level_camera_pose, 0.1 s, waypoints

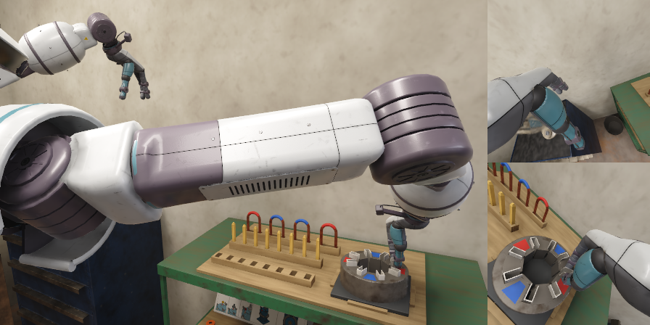R 430 475 869, 0 100 -1, 21 1 98, 3, tips 21 39 153, 24 70 154, 9 56 78. L -414 -10 1265, 0 100 0, -30 0 -95, 119, tips 21 14 152, 30 -130 154, 6 -130 154. Base. Camera 582, -1 20 98, 100 3 0
R608619467500600499521501598003t500500500i500500500m500500500 L397497566500600500470500405119t500500500i500500500m500500500 B500500500

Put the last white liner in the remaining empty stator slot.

R608619467500600499521501598000t501509498i501492497 B501500500
